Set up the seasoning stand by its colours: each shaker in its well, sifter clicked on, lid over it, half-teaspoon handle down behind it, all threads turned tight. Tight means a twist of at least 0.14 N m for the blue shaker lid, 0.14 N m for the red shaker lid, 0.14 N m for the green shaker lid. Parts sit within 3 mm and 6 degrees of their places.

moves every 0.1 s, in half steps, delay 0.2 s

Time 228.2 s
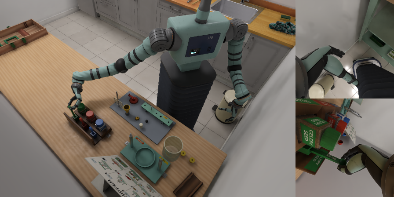C552 R397722402446531422577483439017t513526604i517556606m503555604e471696467 L641757417445577533447437557081t513510603i518411604m503410605e666716489

R502524500
R502520500
R502514500
R502508500
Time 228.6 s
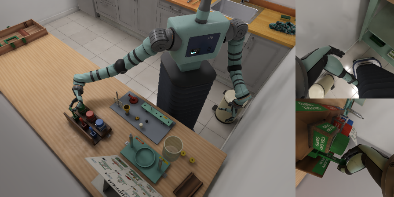C552 R397728402446531422577483439017t513526604i517556606m503555604e470695464 L641757417445577533447437557081t513510603i518411604m503410605e666716489

R502502500
hold
R502498500
hold
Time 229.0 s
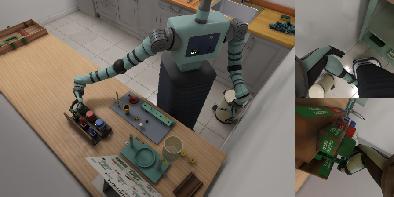C552 R397730402446531422577483439017t513526604i517556606m503555604e469694463 L641757417445577533447437557081t513510603i518411604m503410605e666716489

hold
Rt501507498i500494498
R502498500500500502500t500502500i500498500m500499500
R502498500500500500500t500499500i500501500m500501500
R502496500502500498500t500499500i500501500m500502500
Rt500498500i500502500m500502500
R504496502502498500500t500498500i500503500m500503500
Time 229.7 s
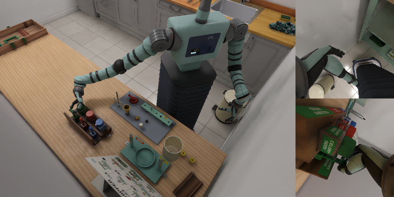C552 R397730402446532422577483439020t513524604i518557606m503555605e469694462 L641757417445577533447437557081t513510603i518411604m503410605e666716489

R506492506t500494500i500506500m500506500
R510484512t500488500i500510499m500511500
R518474520t500483501i500514500m500516501
R526466528t500480501i500517500m500518501
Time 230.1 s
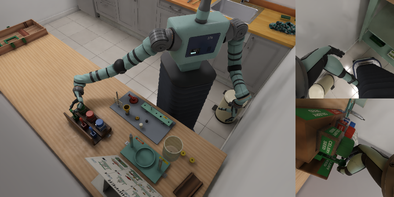C552 R398730403446533422578483439028t513521604i518562606m503560605e469694463 L641757417445577533447437557081t513510603i518411604m503410605e666716489

R536452536t500484500i500513500m500514500
R546442540498500500500
R554438540
R560438536498500500500
